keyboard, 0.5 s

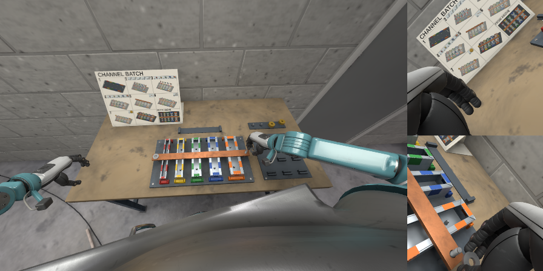R 219 541 300, 0 100 0, -39 0 92, 18, tips 16 28 124, 21 60 125, 4 63 125. L -461 500 177, 0 99 14, -1 14 -99, 50, tips 15 -14 124, 21 -79 125, 4 -79 125. Base. Head -15 55. Camera 638, 0 82 57, 100 0 0

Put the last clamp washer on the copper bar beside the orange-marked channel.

R> a10 f3 w3 x15
